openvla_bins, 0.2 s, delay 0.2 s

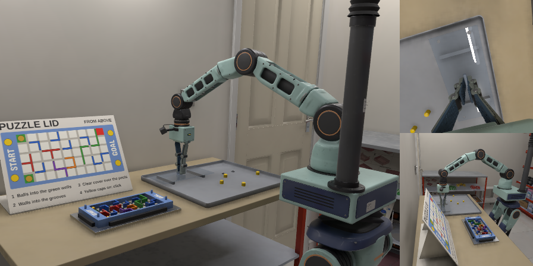R -77 149 1580, -2 98 18, -67 -15 73, 7. Base. Camera 459, 3 -99 -17

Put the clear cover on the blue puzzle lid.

125 117 103 128 128 128 0 128 128 128
